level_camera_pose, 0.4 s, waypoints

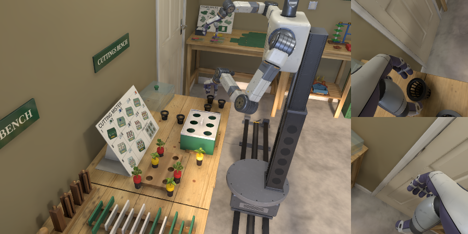R 264 591 2015, 0 100 0, -97 0 26, 65, tips 15 7 125, 21 87 125, 4 87 125, -12 88 122, -27 88 109. L 264 900 1694, 0 100 0, 50 0 -87, 58, tips 15 -10 124, 23 -83 125, 6 -83 126, -10 -40 66, -21 -39 59. Base. Camera 1771, 1 54 84, 100 -2 0
R566648754500600500403500526065t500500500i500500500m500500500r500500500l500500500 L566725673500600500550500413058t500500500i500500500m500500500r500500500l500500500 B500500500

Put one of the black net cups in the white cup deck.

Rl500502500 L566730673500600500550500413058l501500499
